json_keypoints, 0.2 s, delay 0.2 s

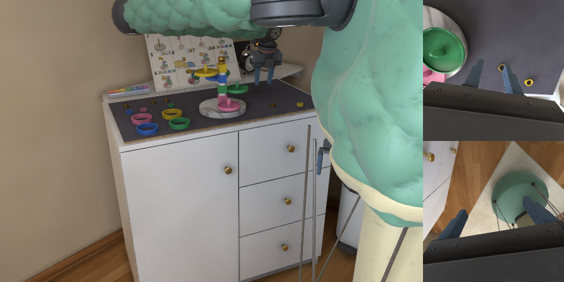R 442 -82 657, -14 10 -98, -56 -83 0, 110. L 762 99 907, 23 3 -97, 10 -100 -1, 40. Camera -634 472 1329, 90 -11 -42, -13 -99 -3
{"right": {"points": [458.8, -94.2, 774.7, 478.0, -28.6, 656.6, 405.2, -136.3, 656.4]}, "left": {"points": [734.1, 95.1, 1023.7, 765.2, 68.9, 906.9, 759.4, 128.3, 907.2]}}

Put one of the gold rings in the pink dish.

{"right": {"points": [458.7, -94.3, 774.3, 477.8, -28.7, 656.2, 405.1, -136.4, 656.2]}, "left": {"points": [710.6, 51.1, 977.4, 757.2, 30.9, 864.7, 743.8, 89.1, 864.6]}}
